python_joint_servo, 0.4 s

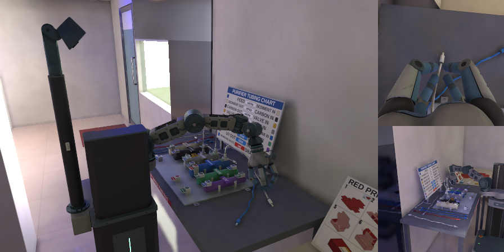R joints 76 36 60 45 42 56 158, -249 -624 67, -41 -3 -91, 57 77 -28, 22, tips 0 -21 158, 21 0 157, 0 21 157, -21 0 157. Torso joints 572. Base. Camera -1115 132 728, 87 -38 -32, -41 -91 -2
arm.servo_j([1.329, 0.634, 1.045, 0.787, 0.728, 0.984, 2.761])
arm.gripper.move(0.022)
arm.move_thumb(0.000, -0.021, 0.158)
arm.move_index(0.021, 0.000, 0.157)
arm.move_middle(0.000, 0.021, 0.157)
arm.move_ring(-0.021, 0.000, 0.157)
torso.move(0.572)
base.move(0.000, 0.000, 0.000)

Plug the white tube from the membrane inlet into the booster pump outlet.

arm.servo_j([1.435, 0.560, 1.147, 0.700, 0.701, 0.993, 2.827])
arm.move_thumb(0.000, -0.020, 0.158)
arm.move_index(0.020, 0.000, 0.157)
arm.move_ring(-0.022, 0.000, 0.157)
